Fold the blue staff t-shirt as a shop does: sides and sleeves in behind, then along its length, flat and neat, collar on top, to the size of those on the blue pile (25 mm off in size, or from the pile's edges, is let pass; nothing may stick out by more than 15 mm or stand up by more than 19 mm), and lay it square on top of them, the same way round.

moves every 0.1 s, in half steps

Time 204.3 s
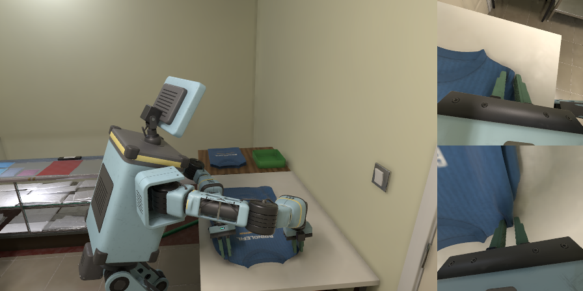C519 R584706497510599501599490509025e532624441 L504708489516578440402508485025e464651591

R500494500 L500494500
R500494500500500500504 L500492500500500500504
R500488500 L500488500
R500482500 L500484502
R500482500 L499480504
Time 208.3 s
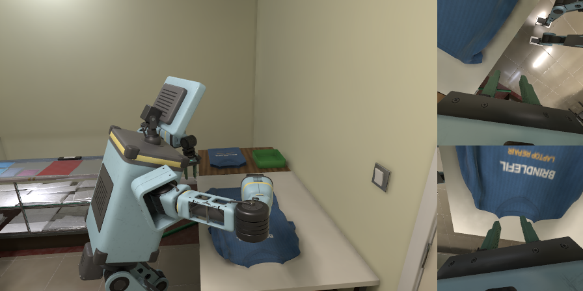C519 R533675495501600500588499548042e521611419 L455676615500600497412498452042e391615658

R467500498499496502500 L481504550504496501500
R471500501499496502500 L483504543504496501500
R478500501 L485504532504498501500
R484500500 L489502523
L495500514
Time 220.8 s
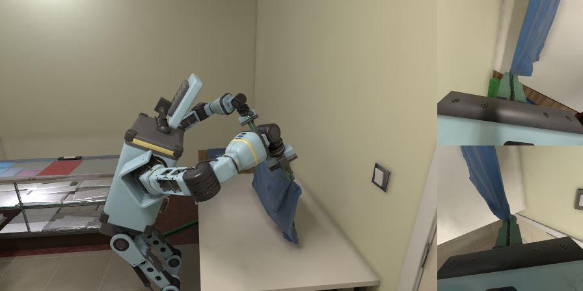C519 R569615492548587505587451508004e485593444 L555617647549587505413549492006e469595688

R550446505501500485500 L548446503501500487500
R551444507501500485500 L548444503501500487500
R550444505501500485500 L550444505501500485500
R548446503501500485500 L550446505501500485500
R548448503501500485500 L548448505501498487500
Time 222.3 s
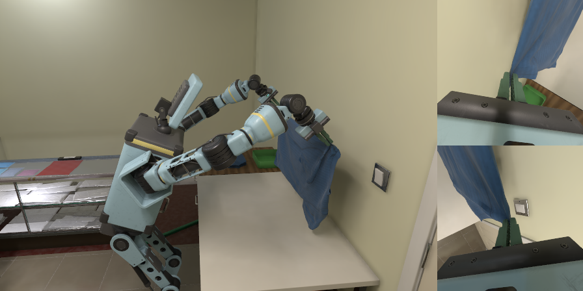C519 R602581495571570507570429507004e498581474 L588583650571570507430571493005e484583663

R523478501501502494500 L521478503501500494500
R521480501501502494500 L519482502
R517482504 L517484502501498496500
R515484503499500496500 L515486501501498496500
R512488499499500496500 L511490502
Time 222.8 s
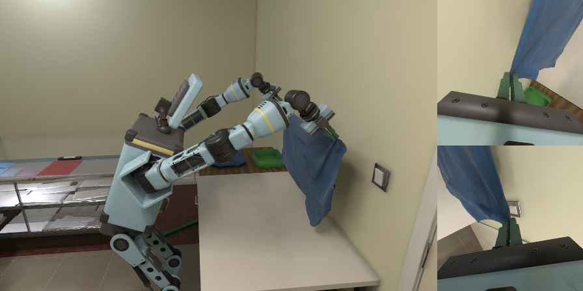C519 R607576496574567507567426507004e501578484 L593578651573567508433574493005e486580655

L507494503
R502498500
hold
hold
hold
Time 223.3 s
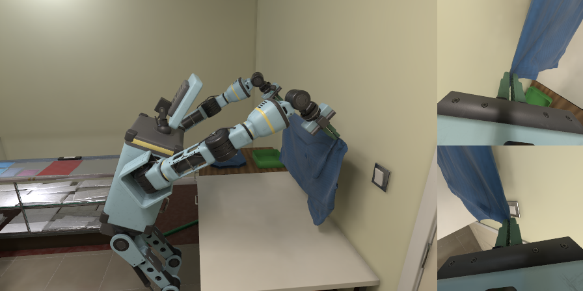C519 R608575496574567507566425507004e501578486 L593577651574567508433574493005e487580653

hold
hold
hold
hold
hold
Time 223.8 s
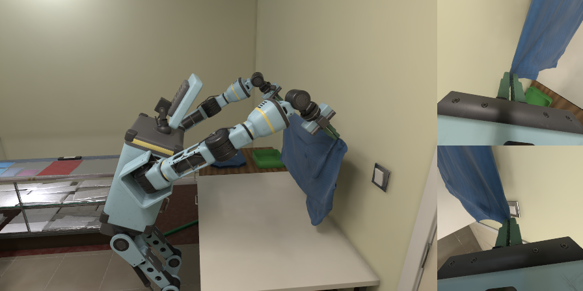C519 R608575496574567507566425507004e501578486 L593577651574567508433574493005e487580653

hold
hold
hold
hold
hold
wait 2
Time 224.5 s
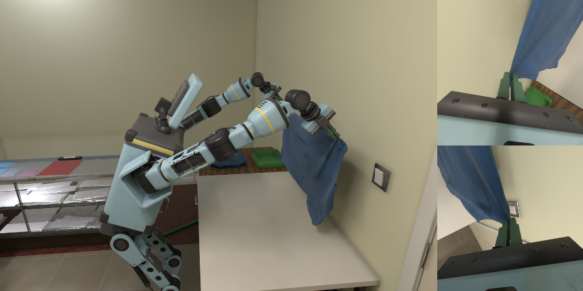C519 R608575496574567507566425507004e501578486 L593577651574567508433574493005e487580653

R498504500 L498504499
R496510499500500502500 L496510499
R496516499 L494514501
R494518501 L494516499500500502500
R494520499500500502500 L494522499e493504522
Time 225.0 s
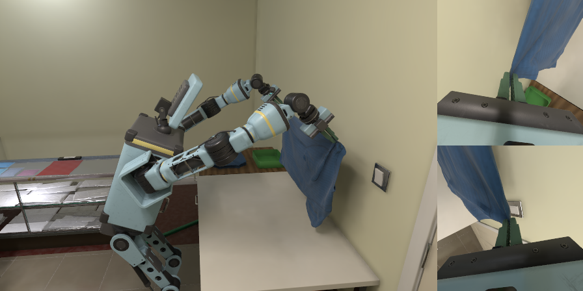C519 R607579496573568507567426507004e500580481 L592581651573568508433574493005e486582657

R493522497 L493524497499500502500
R491528498500500502500 L490526500499500502500
R489532498500500502500 L490530500499500504500
R492534500499500504500 L492534500501500504500
R492536500499500504500 L494536499501502504500
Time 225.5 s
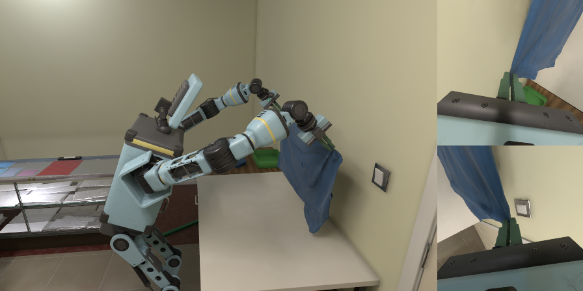C519 R604587496571570507570428507004e500583473 L590589650571570508430572493005e485585664

R492540500499500506500 L492540502499500506500
R491544498499498506500 L492542500499500506500
R491548498499498506500 L491544498499500506500
R491550498499500506500 L491550498499500506500
R489552498499500506500e495514477 L489552498499500506500
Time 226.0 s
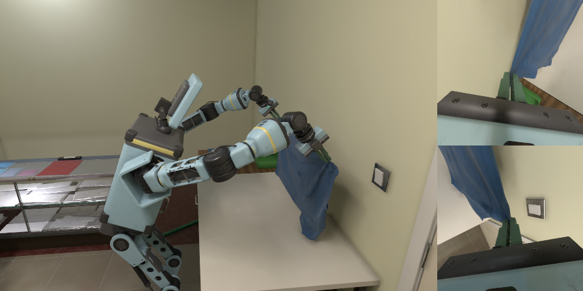C519 R602600495567574507573433507004e499588467 L588601650567574507426567493005e484590669

R485556499500500508500 L486554501500500508500
R481556498500500508500 L482556500498500509500
R479556499500500508500 L479556499498500509500e491520525
R477556497500500508500 L477556497500500508500e489518523
R473554498500500508500 L475552498500500508500e487516524
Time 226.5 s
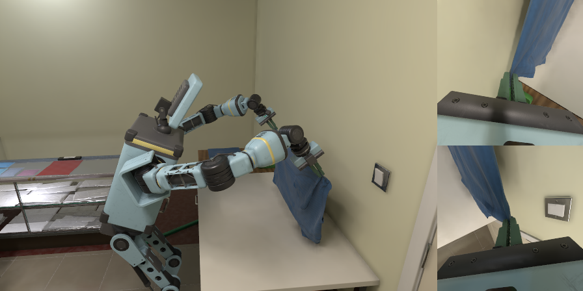C519 R597615495562579506578438508004e497593460 L582617650561579506421561492005e482596675

R469552497500500508500 L471552499500500508500
R466550496500500508500 L467548498499500506500
R462548497500500508500 L462548497499500506500
R460548497500500508500 L460548497500500508500
R458546496499500506500 L458548496500500508500
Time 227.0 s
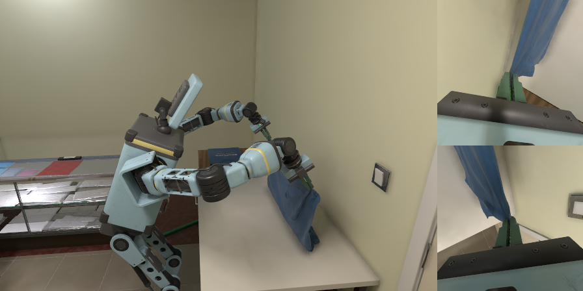C519 R587628494556582506582443508004e493598452 L573630649556583506418556492005e478601682

R455548494498500509500 L456546496498500509500
R452548495498500509500 L452546497498500509500
R452546495500500508500e477508473 L452544497499500506500e475512526
R450544495500500508500 L452544495499500506500e475508524
R450542495500500508500 L452544495500500508500
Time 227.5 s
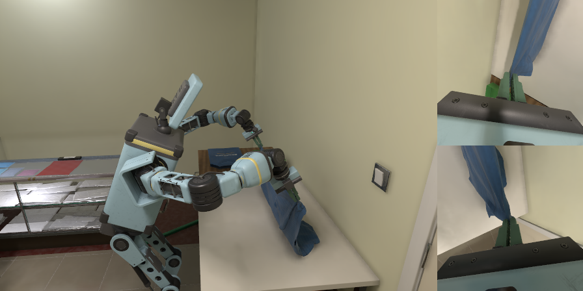C519 R574641493551586505586449508004e487602444 L560642647550586505414551491005e471605689

R450546495500500508500 L450544495500500508500
R449546493500500508500 L450546497500500508500
R450544495500500508500 L452544497500500508500
R452546495500500508500 L452544495500500508500
R454546495498500509500 L454546495497500507500
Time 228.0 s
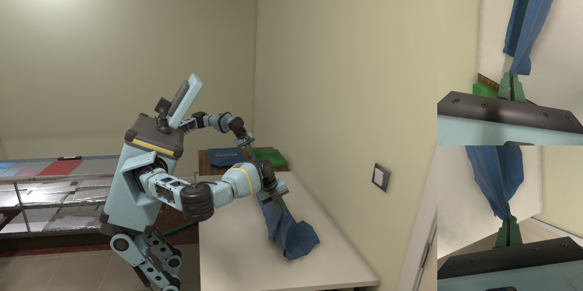C519 R561653492545589505589455508004e481607437 L547655646544590505411544491005e466610694

R454544495497500507500 L454546496499500506500
R452544497499500506500 L454544496499500506500
R452544495499500506500 L454544496499500506500
R452544495499500506500 L452544497499500506500e478508513
R452544495499500506500 L452544495499500506500
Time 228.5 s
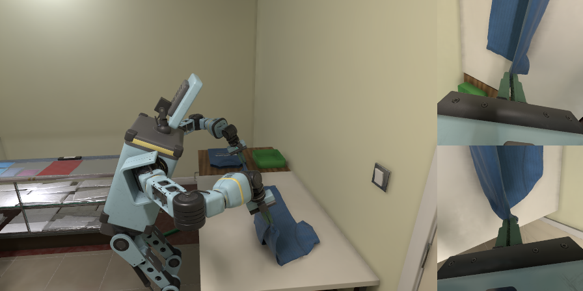C519 R549665490540592504591460509004e475611432 L534666645539592504409540491005e460614699

R452542495499500506500 L452542495499500506500
R450546495500500508500 L452546495499500506500
R450542497499500506500 L452542497499500506500
R450544495499500506500 L450546495499500506500
R452542495499500506500 L452544497499500506500
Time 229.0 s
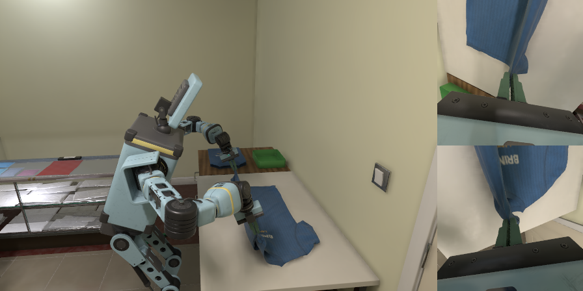C519 R535677489535594503593465509004e469615428 L520679643534594503407534490005e455618702

R452544495500500508500 L452544495499500506500
R450544495 L452544495499500506500
R452544495499500506500 L454544496499500506500
R454544496499500506500 L454544496499500506500
R456542496499500506500 L456544496499500506500
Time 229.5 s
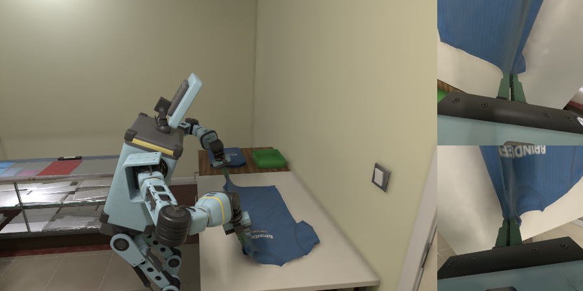C519 R522689488530595503595470509004e463619425 L508691642529596503405529490005e450623703

R458540496501500506500 L458542497e490510502
R460538497501500506500e486504493 L462538497501500504500
R460536497499500504500 L464534496499500504500
R466530496499500504500 L465532498499500504500
R467530498 L467530498501500504500
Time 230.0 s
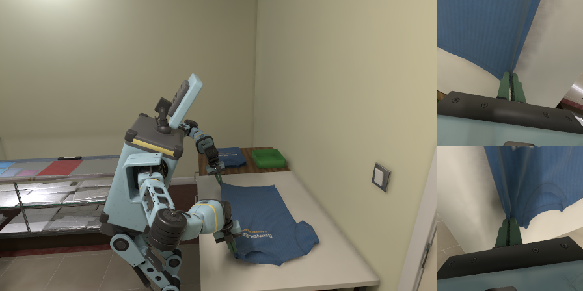C519 R513698487526596503596474509004e460621424 L498699641526597502404526490005e447626705

R469528497499500504500 L469528497501500504500
R470524497 L470524497
R470522497 L472522496499500502500
R473518498500500502500 L475520498
R477516497501500504500 L477516499
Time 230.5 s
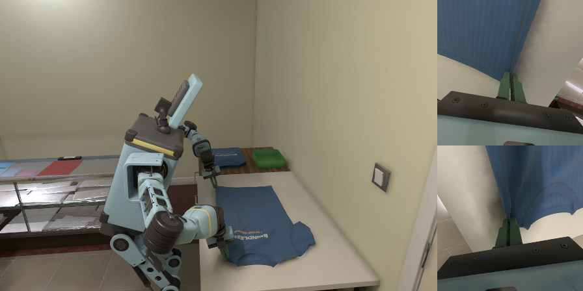C519 R505705486524597503597476509004e457623423 L490706640523597502403523490005e445629705

R481514498 L479514499500500502500
R484512500 L483512498
R485510499 L487510499
R487508499 L487508499
L492506500
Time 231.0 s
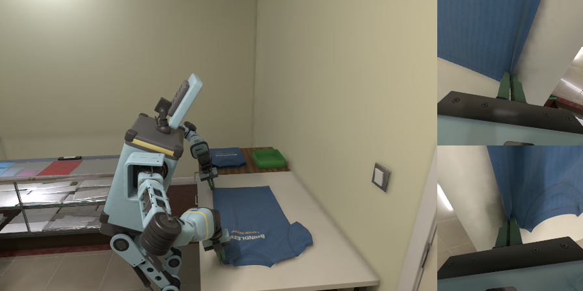C519 R501708486523597503597477509004e455624422 L486709640523597502403523490005e444630705

hold
hold
hold
R500500498500500500513 L500500500500500500511
hold
hold
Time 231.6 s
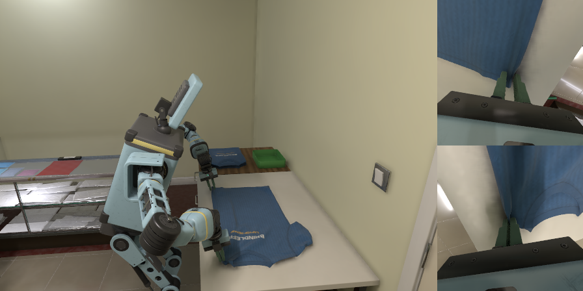C519 R501708486523597503597477509005e454624422 L486709640523597502403523490016e444630705

hold
hold
hold
R498500500499500502506 L500500500500500502506
R492500500498500509500 L492498500499500506500
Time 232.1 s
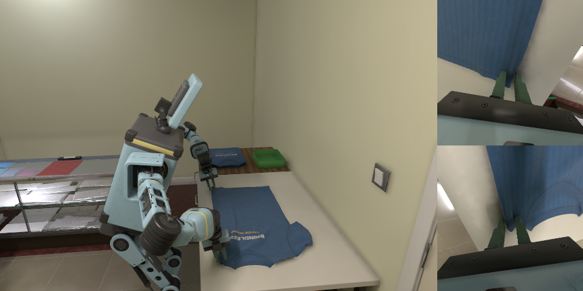C519 R500708486522598502597478510023e455624422 L486709640521598502403522490022e444630705

R484498500499500515504 L483498498499500513508
R477496497498500517500 L475496498498500519500
R472494496498500519504 L472494496497500521503
R473490498499500521500 L472490496497500521500
R475484498499500521504 L475484498499500521504e508488498
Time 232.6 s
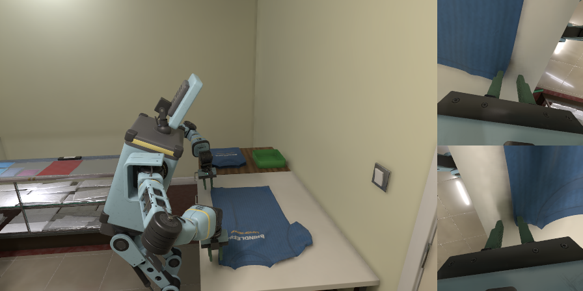C519 R494706485507600501599493509031e455623422 L479708639506600500401506490030e444629705

R483470498497498515500 L481470498499500515500e502480501
R489458498 L490458500
R496468499500500500500 L496468499
hold
L500500500
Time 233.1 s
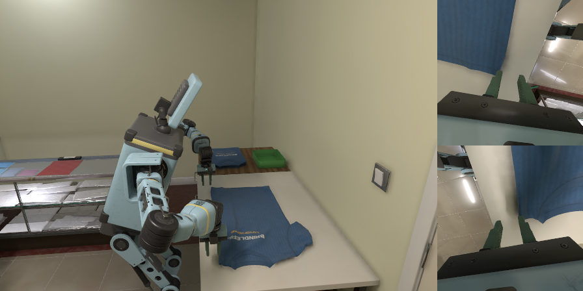C519 R491699485500600500599500510035e454621422 L477701639500600500401500490034e444625706

hold
hold
hold
R506492501 L506492501
R515484501 L515484501500500500503
R523478503 L523478501
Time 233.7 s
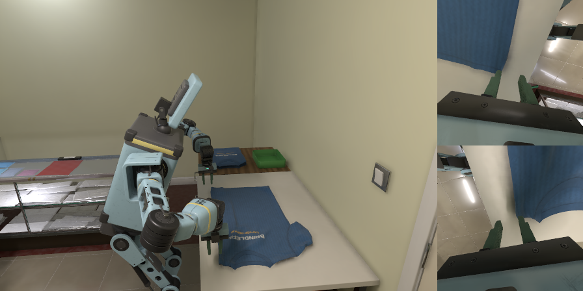C519 R494697485500600500600500510035e454621422 L479699639500600500401500490037e444625706

R528474504500500500504 L529474501
R535474502 L535472502
R546476504 L544474504
R557482505e541486515 L557482505
R567488505 L569488504500500500504
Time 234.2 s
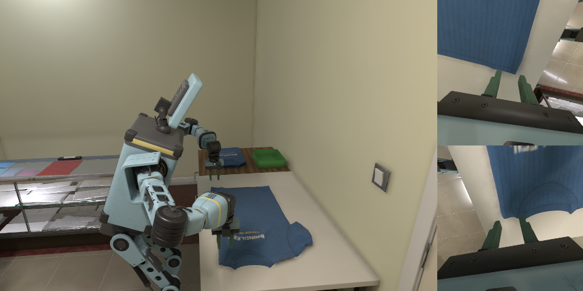C519 R506691486500600501600500510039e461619424 L491693640500600500401500490037e449623704

R578492506 L577490504e541490482
R584492509500500500503 L585492505e544490479
R588494508 L590494506e546492477
R588498508 L588496506
R588498508 L588496506
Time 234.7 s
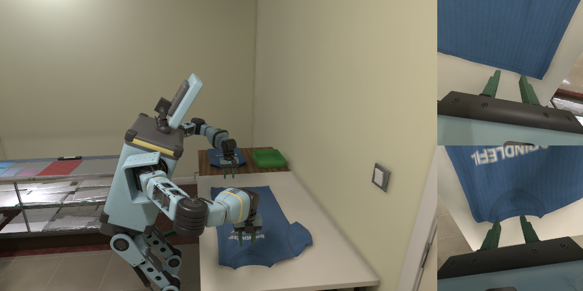C519 R529689488500600501600500510042e476616432 L514691642500600500401500490041e461621698

R586500508 L586502507
R586508508 L586508507
R586514508 L585516505498500500500
R582518507e551504550 L581520506e544508461
R574522507 L573524505500500498500e540508462
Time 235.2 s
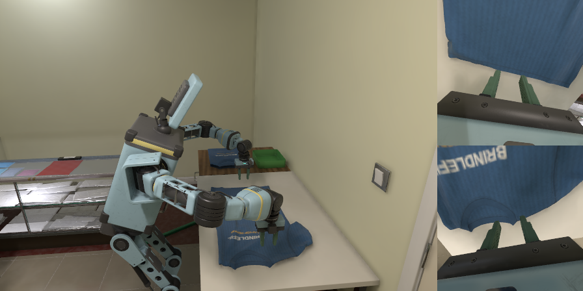C519 R551692491500600501600500510042e490618445 L537694644499600500401499490041e474623688

R561524506 L561524504e536510463
R548526505 L548526503
R538526503 L540526503
R525530502 L530528503
R519524502 L521524503
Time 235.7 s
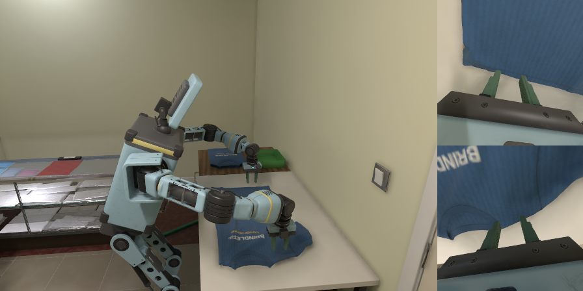C519 R562700492500600501600500510042e498622454 L548701645500600500401500490041e482627680

R513520501 L515520501
R506512501 L508510500
R502504500
hold
hold
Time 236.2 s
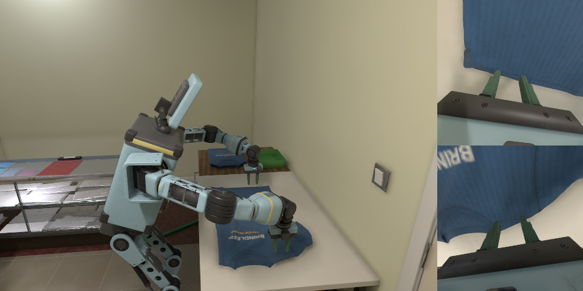C519 R563702492500600501600500510042e499623456 L550703645500600500401500490041e483628678

R500504500 L500504500
R500508500 L500506500
R500512500 L500510500
R500514498 L500514500
R500516498 L500518500
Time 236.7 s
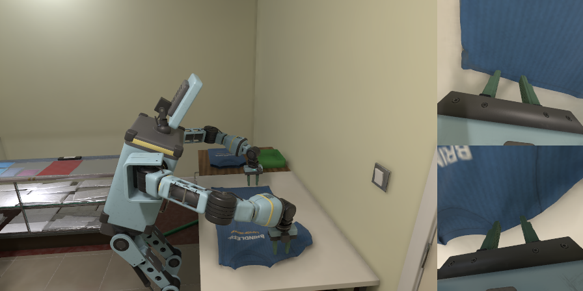C519 R563704492500600501600500510042e499625457 L550705645500600500401500490041e483630677

R502520500 L500520500
R502520500 L500520500
R500520498 L500520500
R500518498 L500518500
R500516500 L500516500
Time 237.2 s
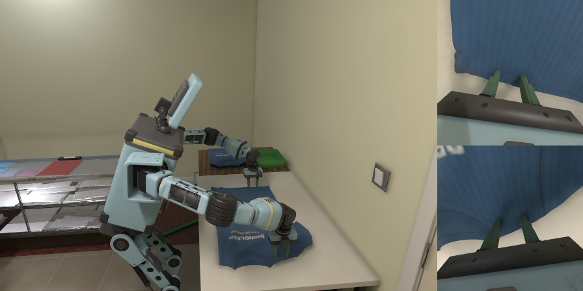C519 R564709491500600501600500510042e500627458 L550711645500600500401500490041e483632676

R502512500 L502512500
R500508500 L500508500
R500506500
L500504500
hold
hold
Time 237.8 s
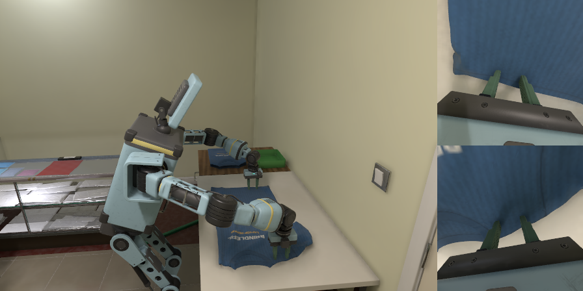C519 R564710491500600501600500510042e500628458 L550712645500600500401500490041e483633676

R498504499500500500496 L498504499500500500497
R496504499500500500490 L496504499500500500490
R496504499 L496504499500500502490
R496504499498500500497 L496504501500500502497
R494504499 L494504499
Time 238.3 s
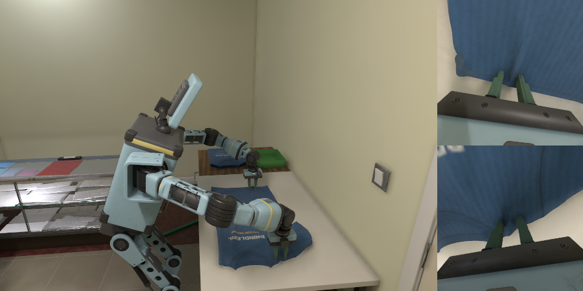C519 R563710491501600500600499510029e499628458 L549712645500600500401500490028e483633676

R494504499500500500497 L494504499500500500497
R493504497 L494504501
R495504497500500502496 L494504501500500500497
R495504497 L494504499
R494504499500500500496 L494504499500500500496
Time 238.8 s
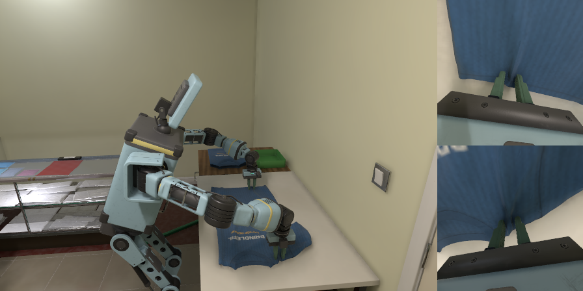C519 R562710491500600501600500510022e499628457 L548712645501600500401501490022e482633677

R494504499 L494504501
R494504499498500500497 L494504501500500502496
R493504497 L494504501
R493504497500500502493 L494504501500500500493
R493504497500500502493 L492504500500500500493
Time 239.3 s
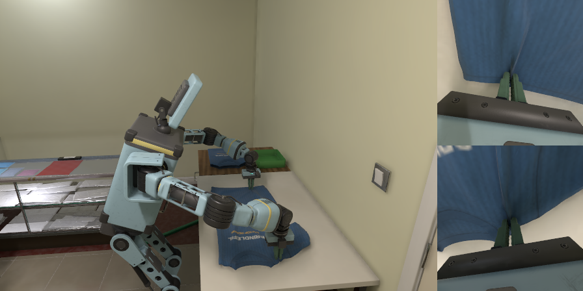C519 R560710491500600501600500510007e498627455 L547712645501600500400501490006e482633678

R492504500500500500495 L492504500500500502495
R492504500 L492504500
R493504497
L496504501
R498504499
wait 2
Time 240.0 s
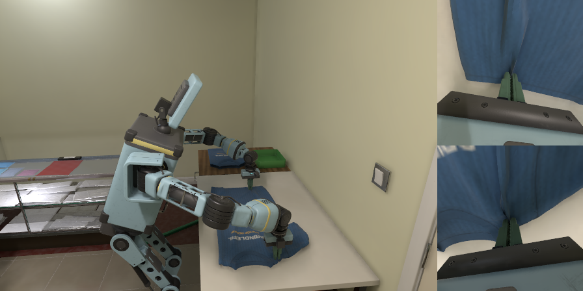C519 R559710491501600501600499510004e497627454 L546712644500600500400500490003e481633679

R498498499 L496498501
R495492497 L494492501500500500500e497488507
R495486497 L494486501
R495480497 L495480503
R493474496 L492474502
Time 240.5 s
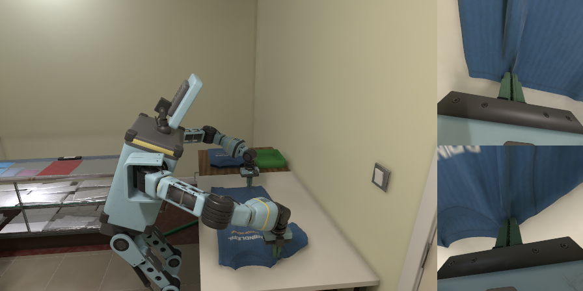C519 R558708490501600500599499510004e496626453 L544709645500600500400500490003e480630680

R491470496 L490470502
R486468495 L486468503
R483466496 L482464502
R476462495 L475462500
R470458497 L471458499
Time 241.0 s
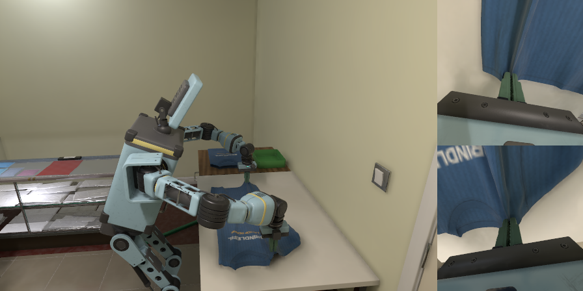C519 R553697489501600500600499510004e493621448 L539699645500600500401500490003e477626685

R467454498e478472474 L467456498
R462454497 L464454496
R460454497 L462452495
R460456497 L460454495e476474522
R462454497 L460454497e478472520
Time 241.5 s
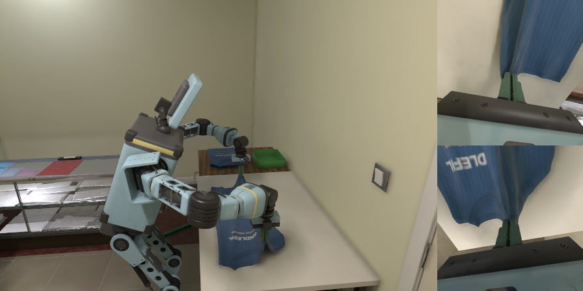C519 R543685488501600500600499510004e486615440 L529686644500600500401500490003e471620691

R462454495 L460456497
R462454495 L460456497
R460456495 L460454497
R458458497 L458456497
R458456496 L458458496
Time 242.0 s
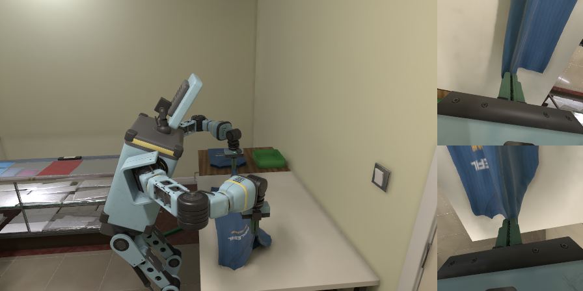C519 R533674487501600501600499510004e478612434 L520675643500600500401500490003e464615696

R458458496 L458458496
R458458496 L458458496
R456460496 L456460496
R455462494 L454462498
R454462495 L454462496
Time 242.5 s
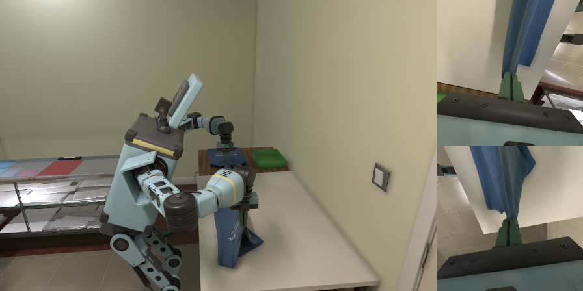C519 R520662486501600501599499510004e470610429 L507663642500600500401500490003e457612700

R454462495e472488486 L454464496e474480512
R456466496 L456468496
R458470496 L456470496
R460476497 L460474497
R464478496 L465478498502500500500
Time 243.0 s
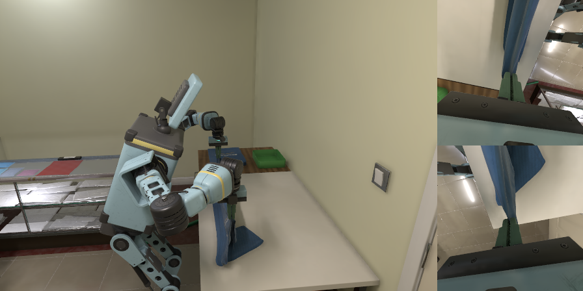C519 R510654485501600501600499510004e462609425 L496656640500600500401500490003e451608703

R469480497 L469482497
R472484496 L470484497
R475488498 L475486498
R479490497 L479490499
R483492498 L483492498
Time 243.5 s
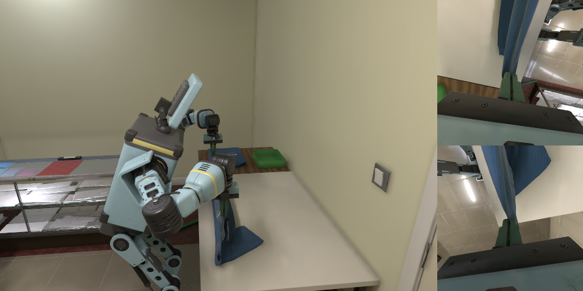C519 R502650484501600501599499510004e457610423 L488651639500600500401500490003e448607704

R487492499 L487494499
R494496499
L498500500
hold
R500500500
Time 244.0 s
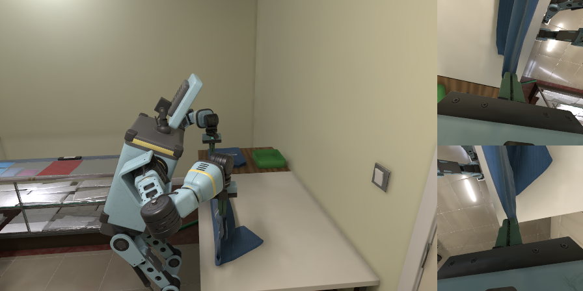C519 R501649484501600501600499510004e456610423 L487651639500600500401500490003e447607704

hold
hold
hold
hold
hold
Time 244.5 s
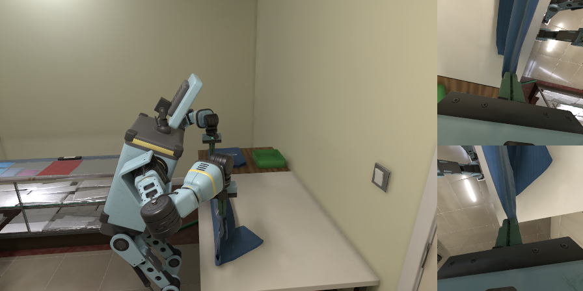C519 R501649484501600501600499510004e456610423 L487651639500600500401500490003e447607704

hold
hold
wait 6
R504502499 L502502501
R508506500499500502500 L508504500
R513508501 L513508501
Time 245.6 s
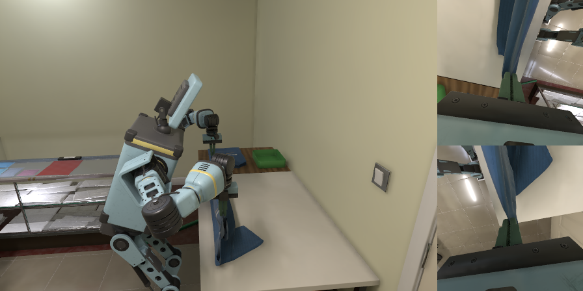C519 R502650484500600500600500510004e457610423 L488651639500600500401500490003e447607704

R515510501 L515512503500500502500
R519514502 L519514502
R521516501500500502500 L521514501499500502500
R523520503 L523518503
R527522502500500502500 L528522504500500502500
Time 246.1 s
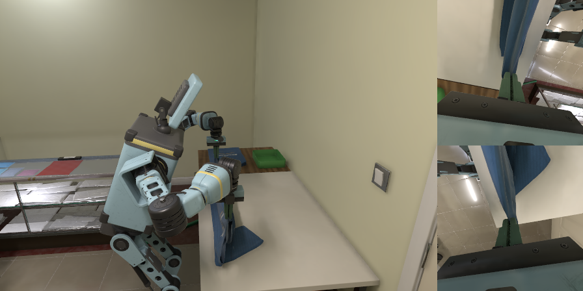C519 R507655485498600500599502510004e461610425 L494656640498600500401498490003e450609703

R530526503499500502500 L530526503500500502500
R531530503499500502500 L531530503500500502500
R533532502499500502500 L533534502501500504500e520502491
R533534502500500502500e524496513 L534536504499500504500e519504492
R534536504501500504500 L535536502
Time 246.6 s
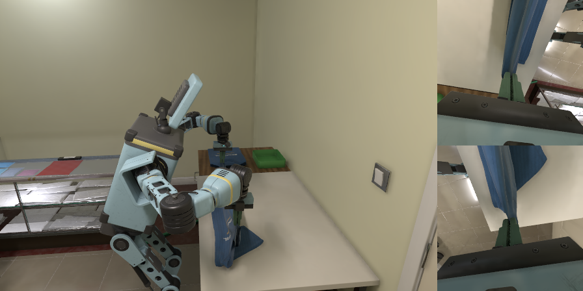C519 R516663486495600500599505510004e467610428 L502665641495600499401494490003e455611701

R534538504 L533538502500500502500
R533538502499500502500 L534536504500500502500
R533538502499500502500 L534536504499500504500
R531538503 L533538502
R533540502500500502500 L533540502500500502500
